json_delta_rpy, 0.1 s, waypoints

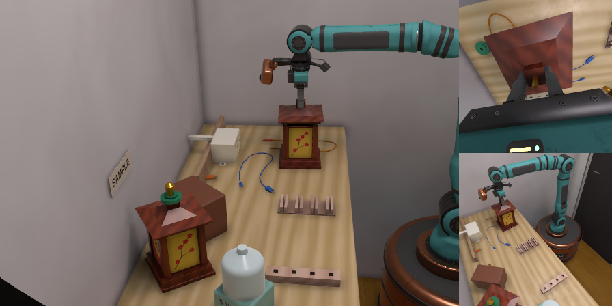R 596 -218 1030, -1 0 -100, 21 98 0, 33. Camera 984 1448 1723, -7 -88 -46, -99 10 -5

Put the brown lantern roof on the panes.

{"arm": {"position": {"x": 0.3, "y": -0.4, "z": -15.3}, "grip": 0.00}}
